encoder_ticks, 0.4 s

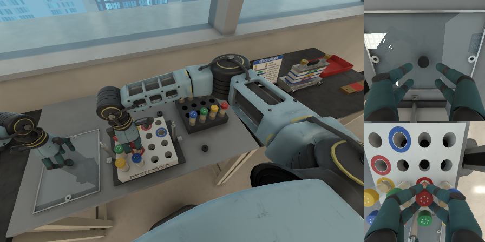R joints 84 15 -95 94 -97 84 87, 426 12 119, 0 0 -100, -99 13 0, 4, tips 19 -9 129, 19 11 130, -19 13 130, -19 -13 130. L joints 95 45 -119 84 -83 65 28, 524 271 68, 0 0 -100, 99 -15 0, 43, tips 19 29 131, 19 -30 131, -19 -30 131, -19 30 131. Torso joints 740. Base. Camera 120 -32 611, 53 -27 -81, -45 -89 0
3003,2222,967,3122,948,3001,3038,4,19,-9,129,19,11,130,-19,13,130,-19,-13,130,3132,2564,695,3008,1100,2789,2370,43,19,29,131,19,-30,131,-19,-30,131,-19,30,131,740,0,0,2048

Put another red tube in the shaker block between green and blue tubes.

3038,2256,997,3155,984,3039,3031,35,18,-27,131,19,26,131,-19,26,131,-19,-26,131,3132,2564,694,3009,1099,2789,2370,43,19,30,131,19,-30,131,-19,-30,131,-19,29,132,740,0,0,2048
